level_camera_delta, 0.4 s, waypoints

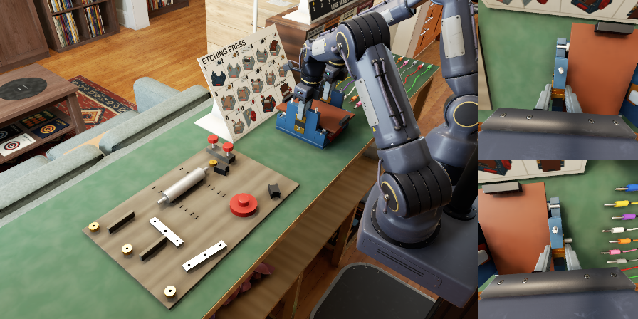R 329 673 1193, -5 100 4, 63 0 77, 25. L 222 673 1062, -5 100 4, 64 0 77, 25. Base. Camera 773, 1 64 77, 100 -1 0

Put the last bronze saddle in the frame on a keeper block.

R500499500499500500515 L500499500500500500515 B500500500
